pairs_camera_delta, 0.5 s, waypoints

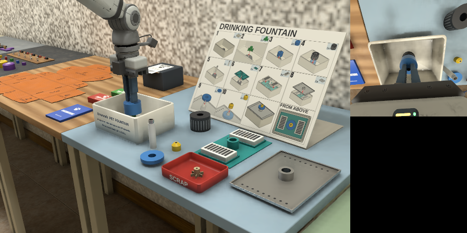R -125 -55 1107, 5 93 36, 72 22 -66, 10. Camera 444, -6 -93 -37

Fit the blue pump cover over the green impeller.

position x=+1 y=+13 z=+5 rotation rx=+0.1 ry=-0.1 rz=-0.3 grip=-10
